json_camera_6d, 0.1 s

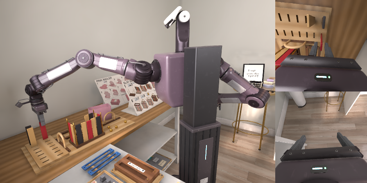R 638 136 1384, 44 52 73, 81 12 -58, 110. L -568 187 963, 6 96 28, -72 -15 68, 24. Base. Camera 542, -6 -96 -27
{"right": {"position": [0.638, 0.136, 1.384], "rotation": [0.389, -0.843, 0.372, 0.807, 0.117, -0.579], "gripper": 0.110}, "left": {"position": [-0.568, 0.187, 0.963], "rotation": [-0.693, 0.237, -0.681, -0.719, -0.151, 0.679], "gripper": 0.024}, "base": [0.000, 0.000, 0.000]}

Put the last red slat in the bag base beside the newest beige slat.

{"right": {"position": [0.638, 0.136, 1.384], "rotation": [0.390, -0.842, 0.372, 0.807, 0.118, -0.578], "gripper": 0.110}, "left": {"position": [-0.568, 0.187, 0.962], "rotation": [-0.693, 0.237, -0.681, -0.719, -0.151, 0.679], "gripper": 0.000}, "base": [0.000, 0.000, 0.000]}
